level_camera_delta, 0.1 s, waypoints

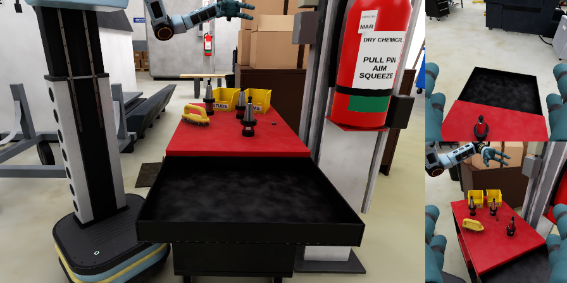R -207 -173 617, 48 18 86, 88 -7 -48, 112, tips 19 -66 131, 19 66 131, -19 66 131, -19 -66 131. L 87 -118 1122, 13 22 -97, -99 -6 -14, 112, tips 19 66 131, 19 -66 131, -19 -66 131, -19 66 131. Camera 1022, 0 35 94, 100 0 0

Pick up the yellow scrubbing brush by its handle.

R501496500 L499496500500500500500
